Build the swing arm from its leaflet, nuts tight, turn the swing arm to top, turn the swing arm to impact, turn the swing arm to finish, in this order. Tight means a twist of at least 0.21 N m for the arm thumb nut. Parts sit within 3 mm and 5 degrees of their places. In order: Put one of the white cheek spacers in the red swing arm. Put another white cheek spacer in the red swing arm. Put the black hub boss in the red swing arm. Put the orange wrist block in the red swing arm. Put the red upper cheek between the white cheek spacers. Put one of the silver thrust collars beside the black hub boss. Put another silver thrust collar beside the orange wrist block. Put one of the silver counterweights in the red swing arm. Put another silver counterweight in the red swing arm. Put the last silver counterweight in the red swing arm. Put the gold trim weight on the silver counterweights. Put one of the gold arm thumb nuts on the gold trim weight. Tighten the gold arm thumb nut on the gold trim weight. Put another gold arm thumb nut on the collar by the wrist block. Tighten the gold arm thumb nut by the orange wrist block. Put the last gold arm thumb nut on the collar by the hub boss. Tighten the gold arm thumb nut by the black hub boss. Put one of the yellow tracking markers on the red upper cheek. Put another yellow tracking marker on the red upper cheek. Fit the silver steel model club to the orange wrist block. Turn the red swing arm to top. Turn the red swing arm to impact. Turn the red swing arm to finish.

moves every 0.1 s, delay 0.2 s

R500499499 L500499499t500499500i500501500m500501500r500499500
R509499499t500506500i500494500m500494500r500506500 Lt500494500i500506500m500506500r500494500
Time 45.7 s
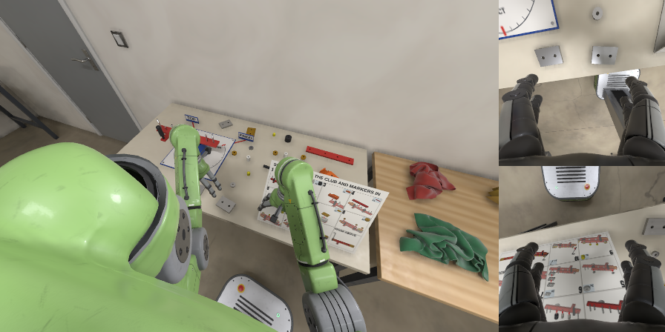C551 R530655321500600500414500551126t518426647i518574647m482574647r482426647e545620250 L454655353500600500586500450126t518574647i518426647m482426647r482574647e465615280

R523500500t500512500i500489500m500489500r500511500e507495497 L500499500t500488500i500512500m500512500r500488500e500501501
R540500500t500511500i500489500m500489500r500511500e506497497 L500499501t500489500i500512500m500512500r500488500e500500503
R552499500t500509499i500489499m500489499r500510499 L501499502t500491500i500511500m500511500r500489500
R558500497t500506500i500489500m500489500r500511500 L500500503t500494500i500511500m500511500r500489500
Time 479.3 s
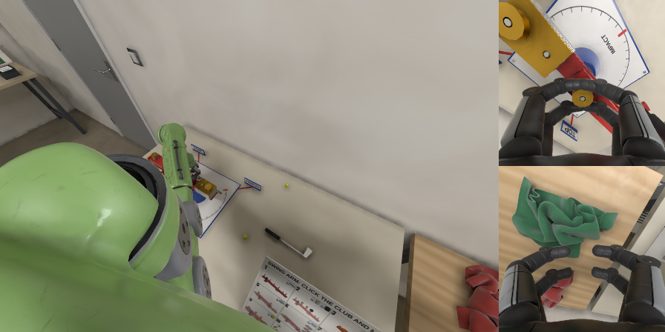C551 R666660197500600500402500521028t518478630i518522630m482522630r482478630e590598213 L434668371499600499404499473000t519501631i518494632m482499632r482507632e457614298

Lt499484485i500531476m500525476
hold
Li500531475r500468475
L498501499500504500500
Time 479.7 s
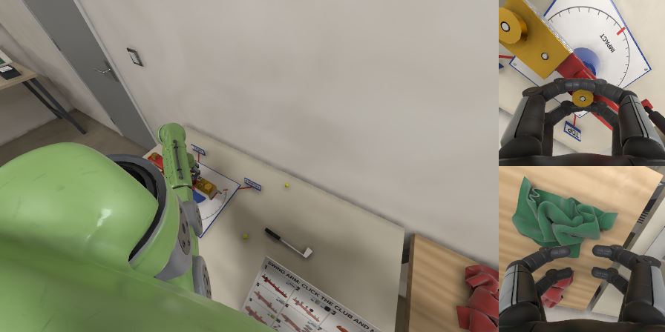C551 R666660197500600500402500521028t518478630i518522630m482522630r482478630e591598213 L434668370499600499403499475000t519501632i518494632m482499632r482507632e457615298

L498501499500507500500
hold
hold
hold
Lt499487486i500528478m500522479r500470478
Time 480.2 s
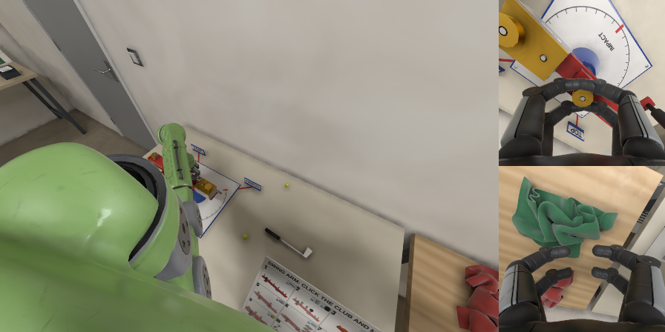C551 R666660197500600500402500521028t518478630i518522630m482522630r482478630e590598213 L434668371499600500402499480000t519500632i518494632m482499632r482508632e457615298

Lt499497492i500515488m500509489r500484488
Lt500510499i500498497m500492497r500501497
Lt500515499i500492498m500486498r500507498
Li500492500m500483500
Lt499512502i500494500m500484501r500506500
Lt499505501i500496501m500488502
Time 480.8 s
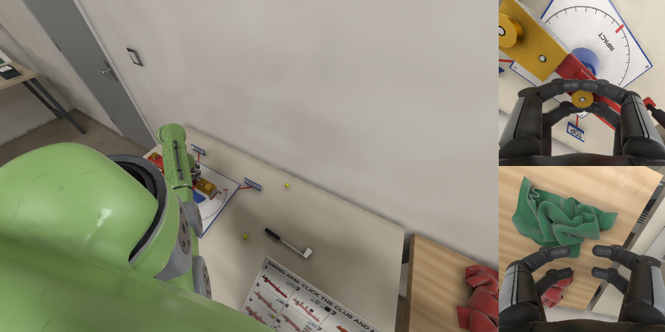C551 R666660197500600500402500521028t518478630i518522630m482522630r482478630e591598212 L434669370499600499402499480000t519506629i518490630m482496628r482510630e457615298

Lt500501500i500498500m500497501r500501500
L500500500t500498500i500500501m500502501
Li500501500m500504500
hold
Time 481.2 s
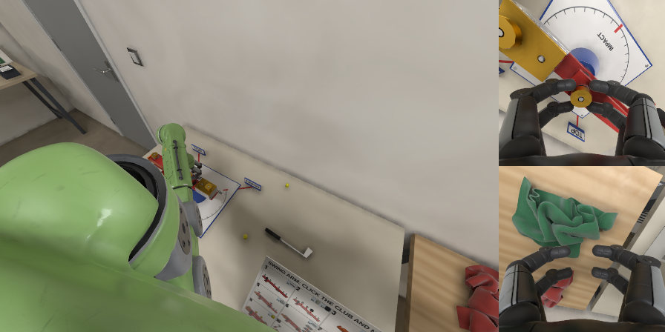C551 R666660197500600500402500521028t518478630i518522630m482522630r482478630e591598213 L434669370499600499402499481017t518517631i518484631m482481631r482515630e457615298

Lm500502500
hold
hold
Lt500495500i500505500m500505500r500496501
hold
